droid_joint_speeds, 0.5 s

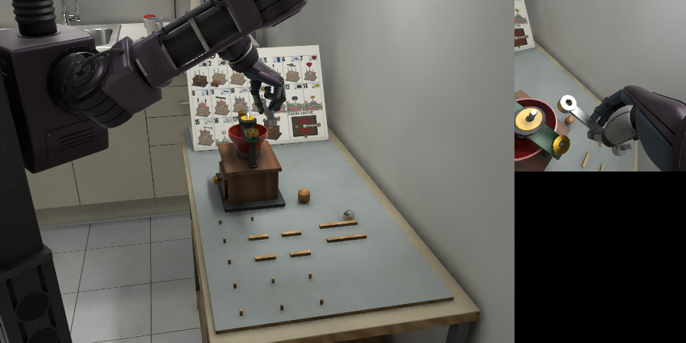R joints 131 40 -129 129 73 -80 119, 454 -168 263, 0 0 -100, 83 -56 0, 9, tips 12 27 105, 21 48 105, 5 48 106, -8 35 48, -18 35 44. Torso joints 685. Base. Camera -318 -889 656, 63 62 -46, 70 -72 0

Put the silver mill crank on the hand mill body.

[0.17, -0.32, -0.21, 0.03, 0.13, 0.24, 0.24, 1.00, 0.000, 0.000, 0.000, 0.000, 0.000, 0.000, 0.000, 0.000, 0.000, 0.000, 0.000, 0.000, 0.000, 0.000, 0.000, 0.001, 0.000, 0.000, 0.000]
